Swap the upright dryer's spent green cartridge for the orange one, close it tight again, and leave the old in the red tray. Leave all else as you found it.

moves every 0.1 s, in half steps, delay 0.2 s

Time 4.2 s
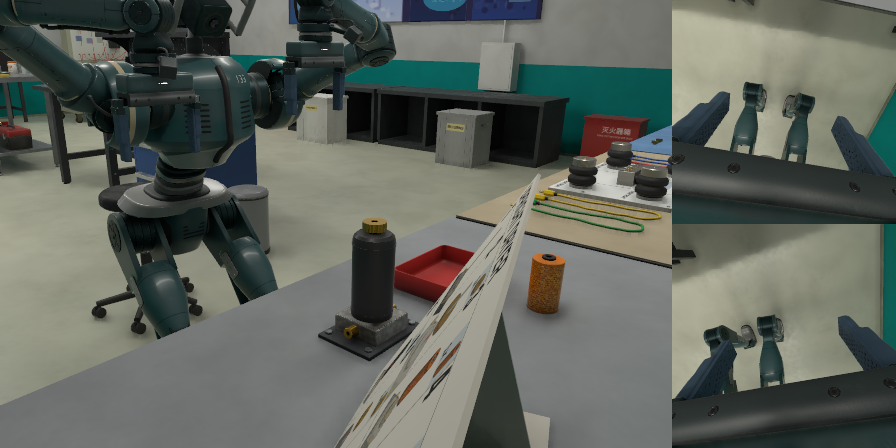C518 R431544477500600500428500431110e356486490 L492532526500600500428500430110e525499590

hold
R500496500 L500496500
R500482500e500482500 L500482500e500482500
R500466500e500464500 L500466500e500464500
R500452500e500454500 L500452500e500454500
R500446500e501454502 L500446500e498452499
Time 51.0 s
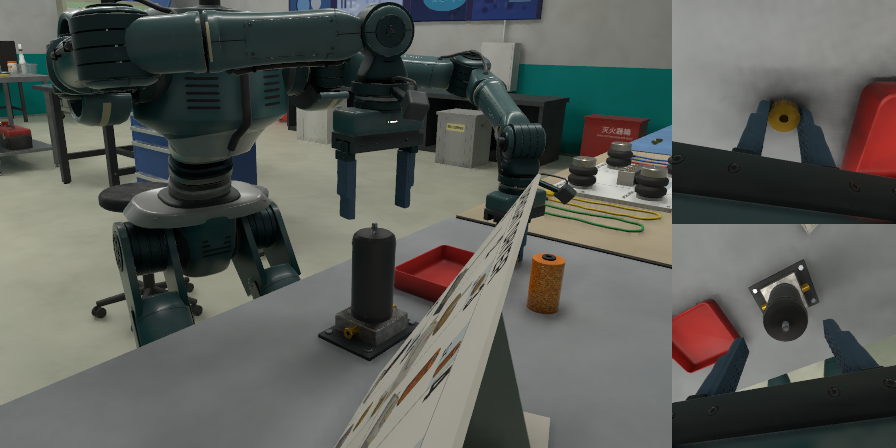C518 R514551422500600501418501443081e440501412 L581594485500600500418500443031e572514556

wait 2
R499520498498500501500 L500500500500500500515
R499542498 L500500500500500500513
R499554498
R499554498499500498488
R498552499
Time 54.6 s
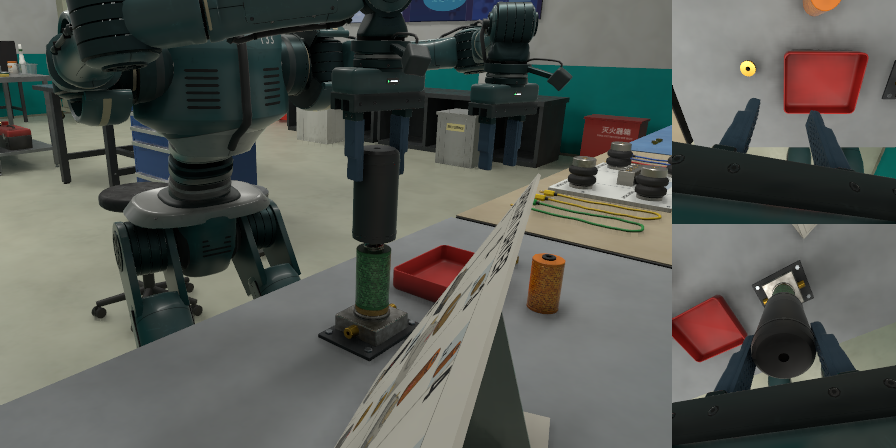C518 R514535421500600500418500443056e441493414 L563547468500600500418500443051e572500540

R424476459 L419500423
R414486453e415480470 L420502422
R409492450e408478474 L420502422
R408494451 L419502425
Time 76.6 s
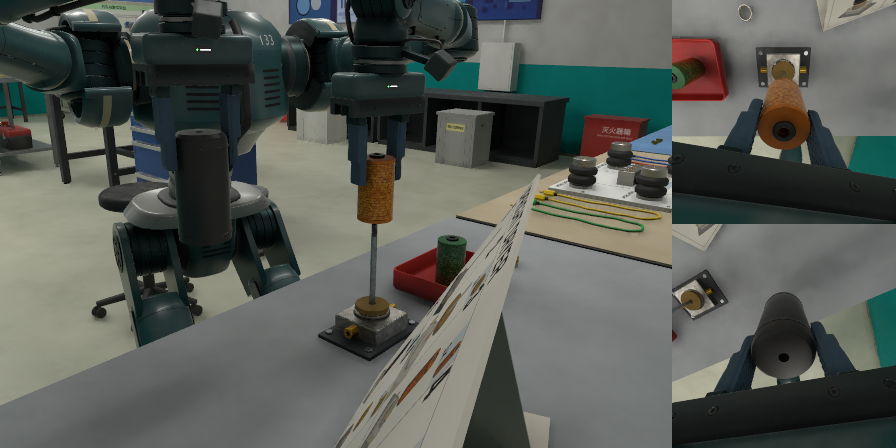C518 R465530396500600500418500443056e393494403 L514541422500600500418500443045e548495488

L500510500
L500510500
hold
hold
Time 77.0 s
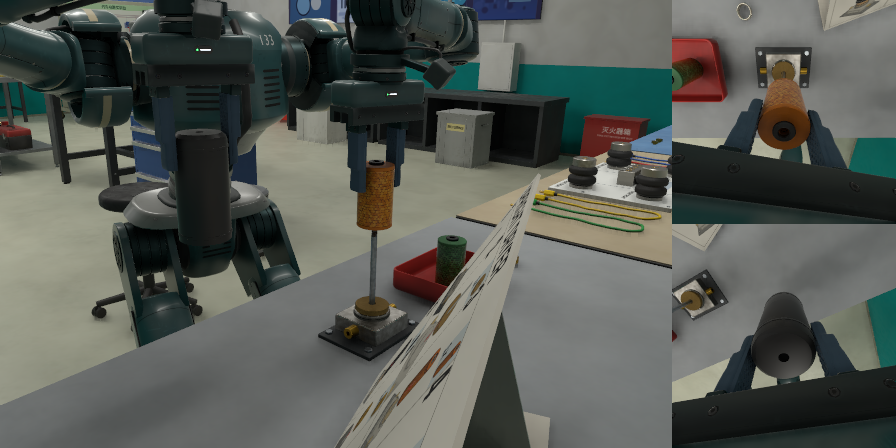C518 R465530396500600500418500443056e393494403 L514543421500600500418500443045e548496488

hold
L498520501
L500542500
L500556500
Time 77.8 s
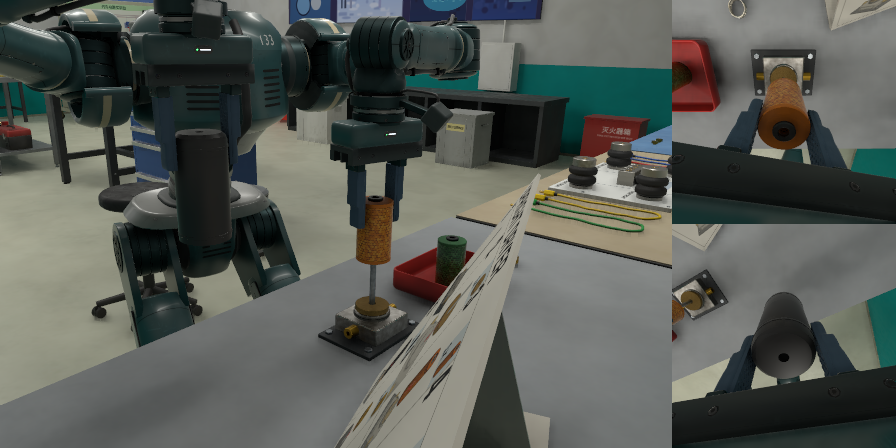C518 R465530396500600500418500443056e393494403 L514558422500600500418500443045e549504488

L498550501
L500540500
L500528500
L500514500
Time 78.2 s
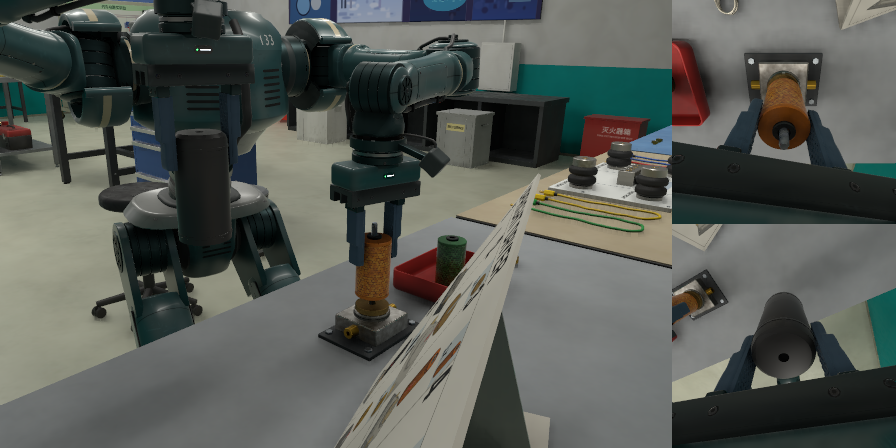C518 R465530396500600500418500443056e393494403 L514570422500600500418500443045e549509488

L500504500
hold
hold
L500500500
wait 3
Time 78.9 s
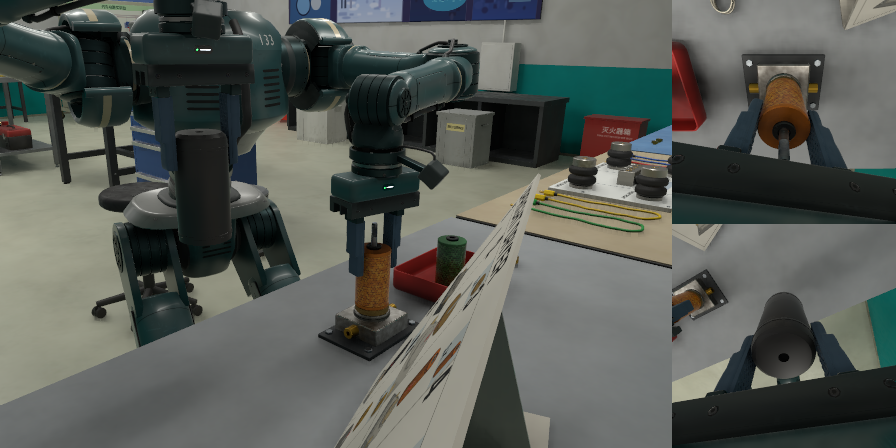C518 R465530396500600500418500443056e393494403 L514571422500600500418500443045e549510488

L500500500500500500514
L500500500500500500513
hold
hold
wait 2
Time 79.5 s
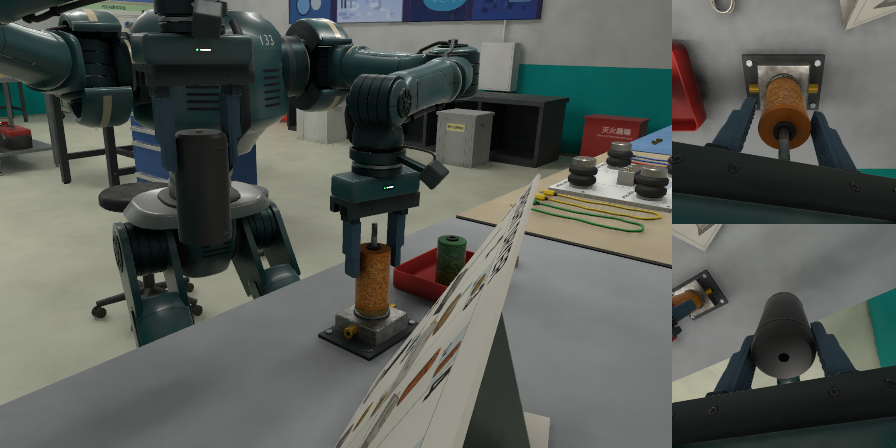C518 R465530396500600500418500443056e393494403 L514571422500600500418500443058e549510488

L500482500
L500462500
L500448500
L502440499
L510430499
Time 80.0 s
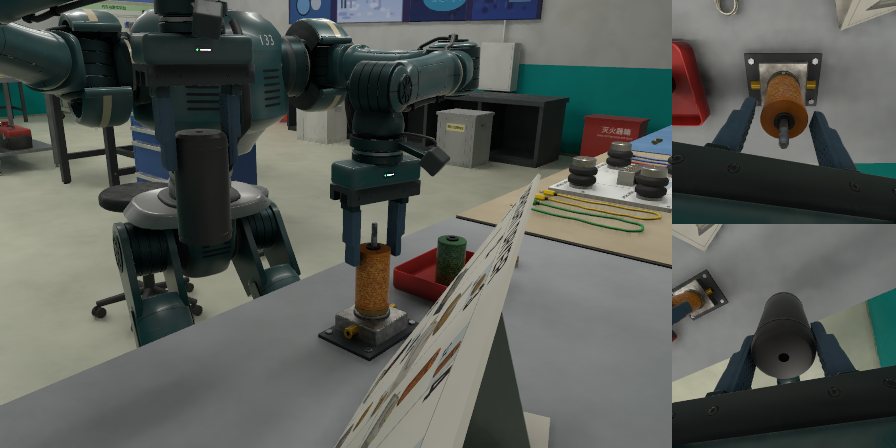C518 R465530396500600500418500443056e393494403 L514562421500600500418500443058e549507488

L524430497
L554448493
L580476490
L590506490
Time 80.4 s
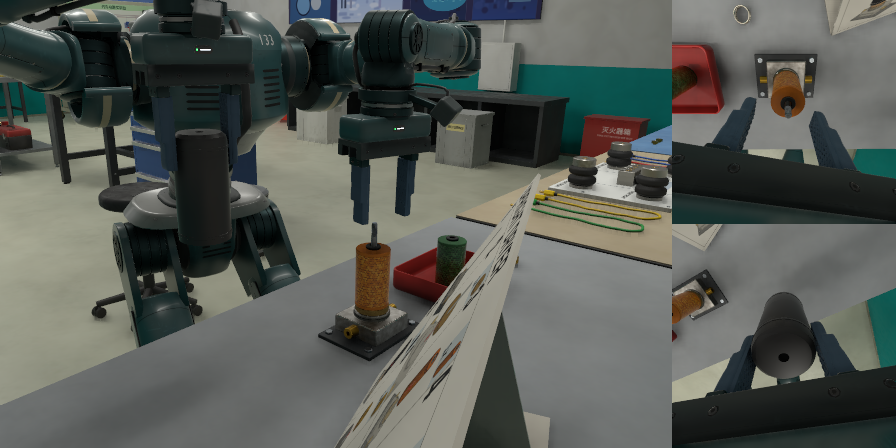C518 R465530396500600500418500443056e393494403 L520551421500600500418500443058e550500490

L589530490
L576556491
L560574492
L544586494
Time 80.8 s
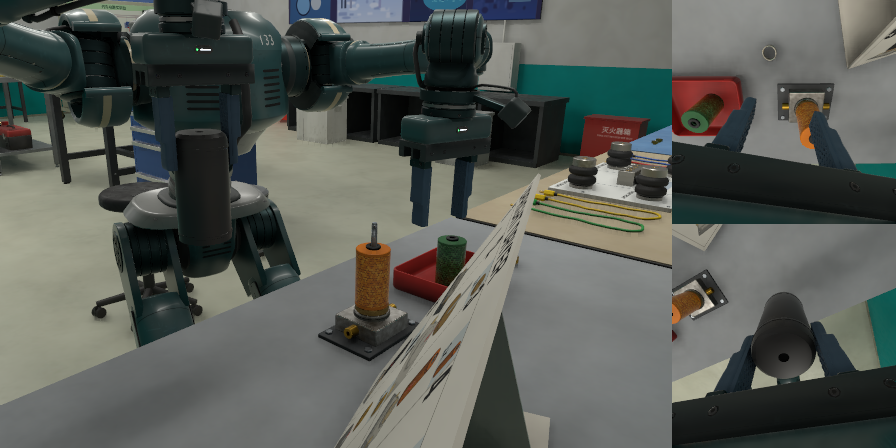C518 R465530396500600500418500443056e393494403 L538556419499600500418500443058e553504492

L530592496
L518592497
L510584497
L504568499
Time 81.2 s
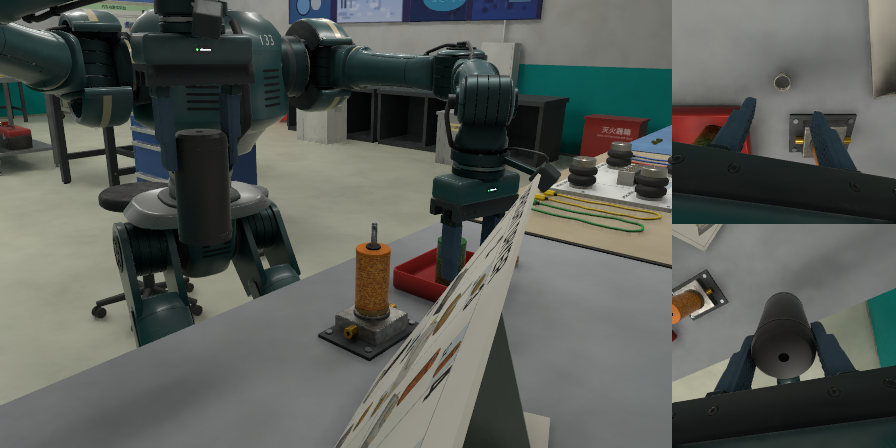C518 R465530396500600500418500443056e393494403 L546575418500600500418500443058e553513492

L500544500
L498522501
hold
L500500500
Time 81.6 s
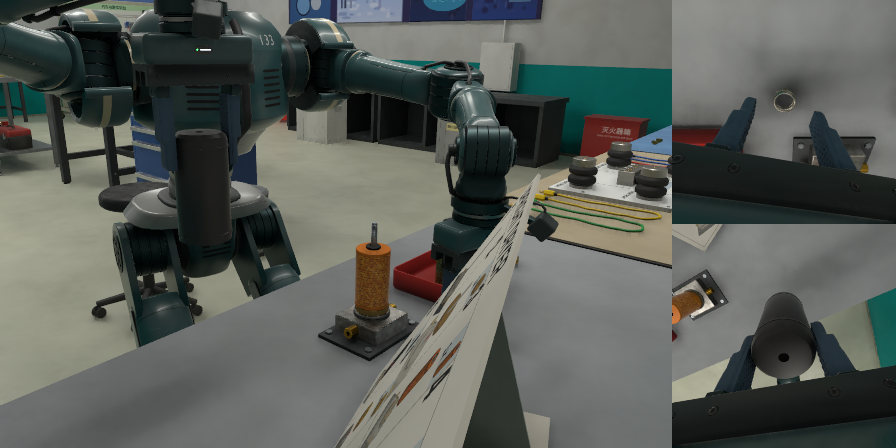C518 R465530396500600500418500443056e393494403 L546586418500600500418500443058e552519492

hold
L500502500
L500516500
L500532500500498500481
L500538500
L500530500
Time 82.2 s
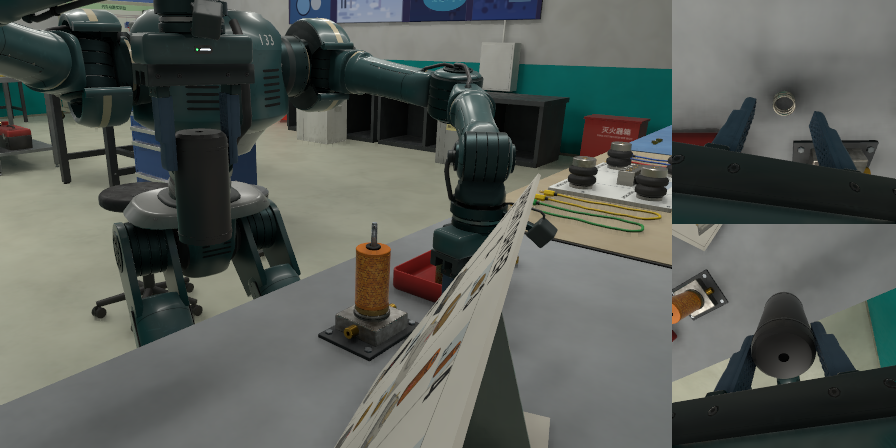C518 R465530396500600500418500443056e393494403 L546589418500600500418500443058e552520491

L500518500
hold
hold
L500500500500500500481
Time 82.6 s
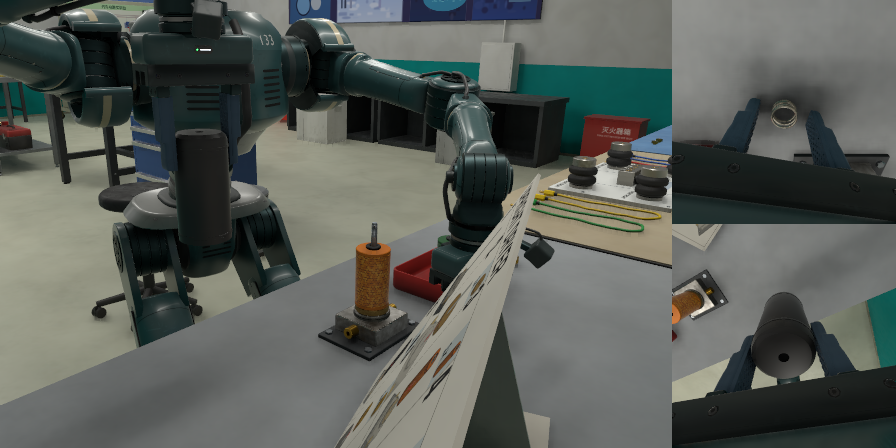C518 R465530396500600500418500443056e393494403 L546593417500600500418500442041e551523491

hold
hold
hold
hold
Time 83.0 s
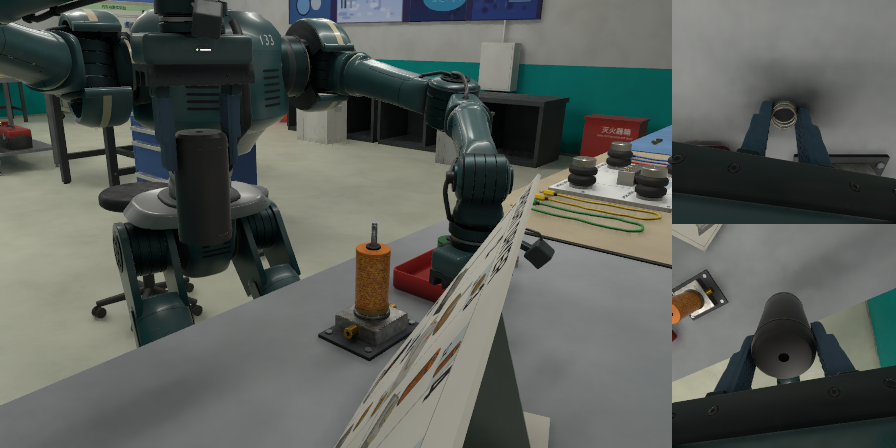C518 R465530396500600500418500443056e393494403 L546594417500600500418500442025e551523491

L500500500500500500495
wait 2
L500486500
L500474500
L501462502
L501456502
L500438500
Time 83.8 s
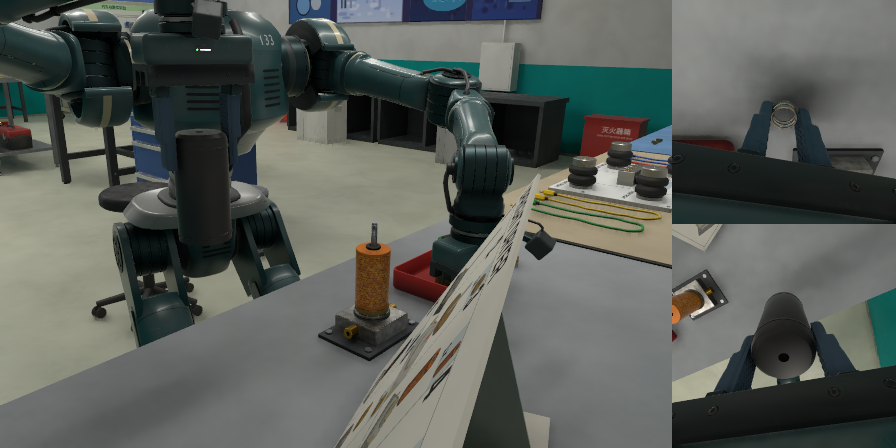C518 R465530396500600500418500443056e393494403 L546587418500600500418500442026e552520492

L496422501
L492408500
L488402501
L480402503
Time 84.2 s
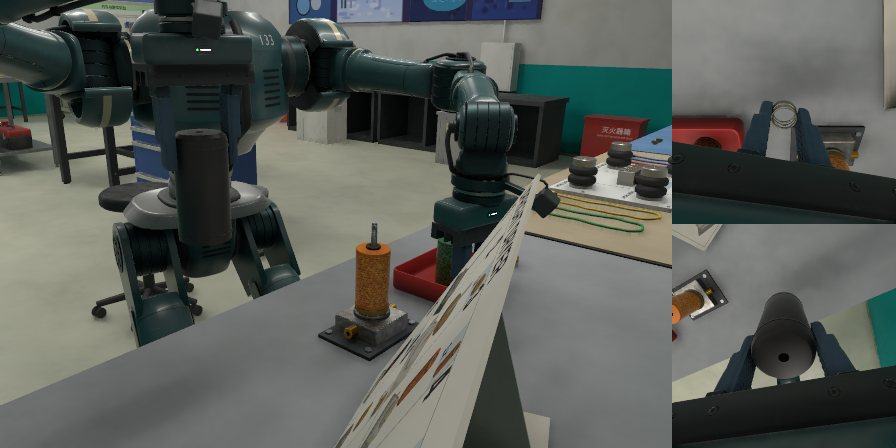C518 R465530396500600500418500443056e393494403 L545573418500600500418500442026e554512492

L470404504
L452416505
L436430507
L418454510
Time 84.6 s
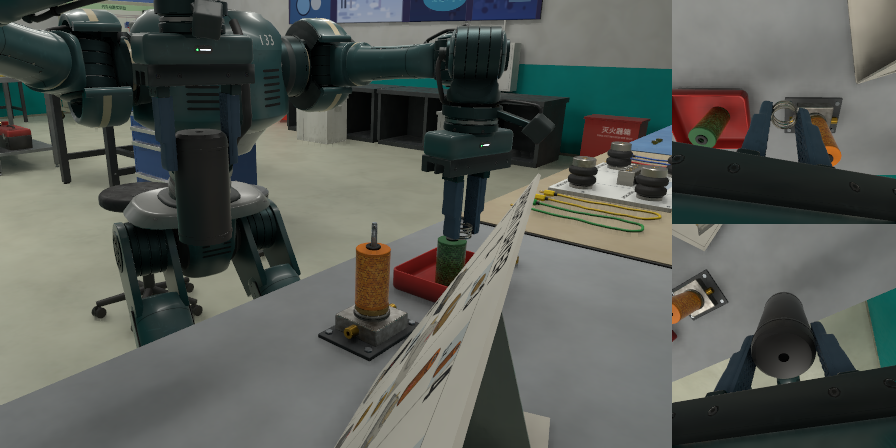C518 R465530396500600500418500443056e393494403 L539553418500600500418500442025e553503492

L408480511e484480488
L410510510
L424530511
L454544506
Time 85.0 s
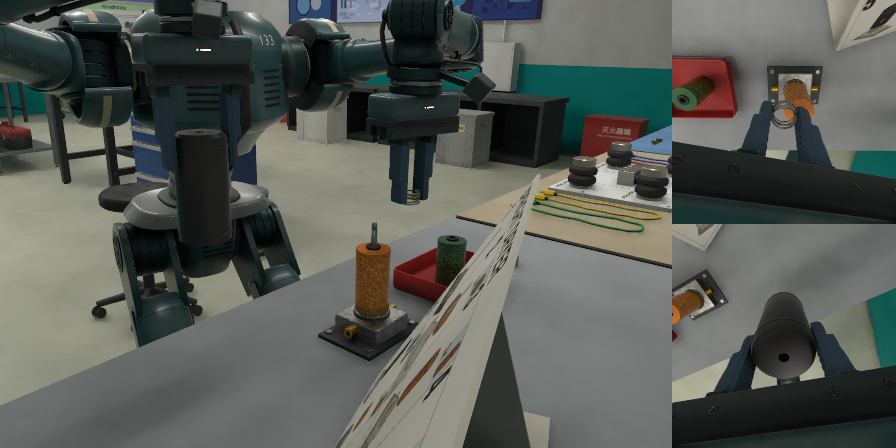C518 R465530396500600500418500443056e393494403 L520547421500600500419500442026e550499490

L484548502
L496548499
L500538500
L500522500
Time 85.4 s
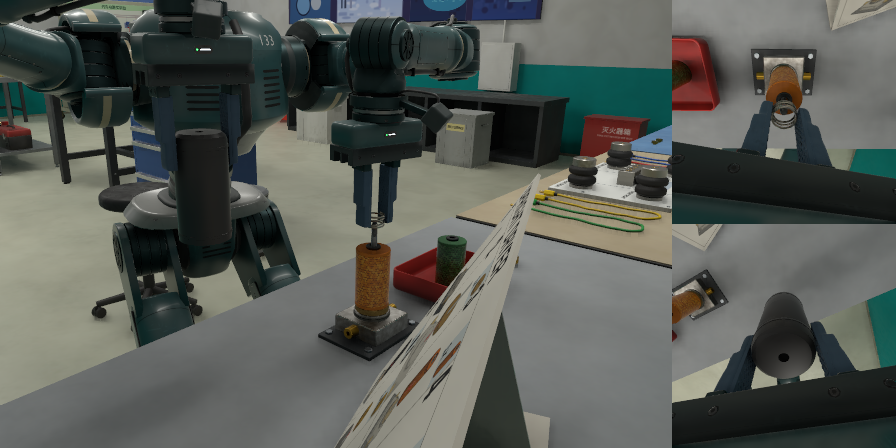C518 R465530396500600500418500443056e393494403 L514557422500600500419500442026e549503488

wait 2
L500500500
hold
L500502500
L500504500
L500508500
